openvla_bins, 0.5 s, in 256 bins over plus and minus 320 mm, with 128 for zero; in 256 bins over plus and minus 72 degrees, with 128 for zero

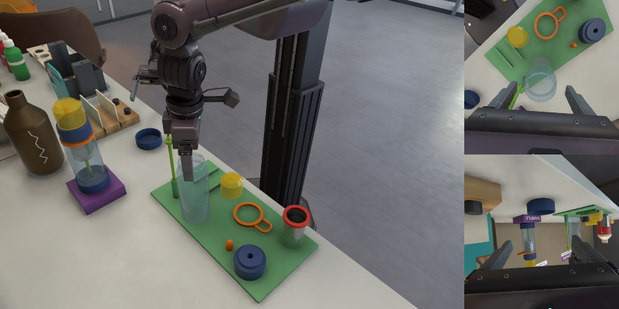R -256 -181 1055, -5 87 -50, 100 4 -3, 110. L -87 10 703, -1 76 65, 1 65 -76, 89. Base. Camera 1454, 1 -76 -65

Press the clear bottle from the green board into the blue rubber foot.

128 128 128 128 128 128 255 128 148 145 128 128 128 206 128 128 128
